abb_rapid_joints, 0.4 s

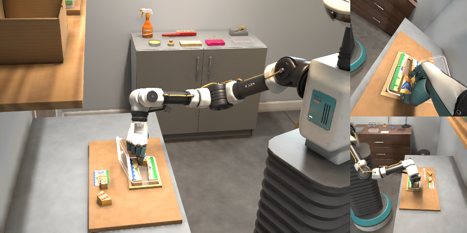R joints 17 53 84 80 -85 -60, 437 -472 65, -3 -7 -100, 55 83 -7, 27, tips 15 17 125, 15 75 125, 6 44 66, -10 42 59, -21 40 54. Torso joints 395. Base. Camera 1057 676 952, -49 -73 -48, -84 54 4
MoveAbsJ [16.9,52.6,83.5,79.5,-85.1,-60.4], vmax, fine, tool0;
g_MoveTo 27.4;
Set_thumb [15.4,17.3,124.7];
Set_index [15.1,75.0,125.5];
Set_middle [6.3,44.4,66.1];
Set_ring [-9.7,41.8,59.3];
Set_little [-21.5,40.3,54.0];
Set_torso [395.3];
Set_base [0.0,0.0,0.0];

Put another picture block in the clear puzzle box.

MoveAbsJ [16.9,52.4,83.1,79.3,-85.0,-60.8], vmax, fine, tool0;
g_MoveTo 35.5;
Set_thumb [15.4,10.9,124.7];
Set_index [14.9,81.2,125.6];
Set_middle [6.3,44.4,66.0];
Set_ring [-9.8,41.6,59.1];
Set_little [-20.6,40.5,54.6];
Set_base [0.2,0.0,0.0];
